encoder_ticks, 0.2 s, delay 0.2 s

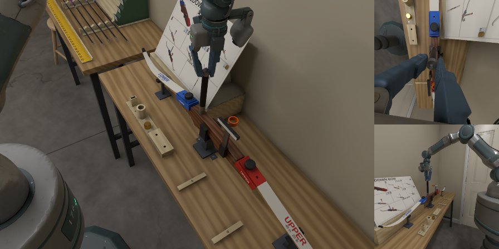R joints -22 37 79 0 64 110, 617 242 330, 0 1 -100, 100 4 0, 20. Torso joints 258. Base. Camera 389 -381 843, 17 63 -76, 97 -23 3
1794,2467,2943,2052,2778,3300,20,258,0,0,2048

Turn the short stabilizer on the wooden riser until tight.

1801,2458,2959,2051,2776,3893,0,258,0,0,2048
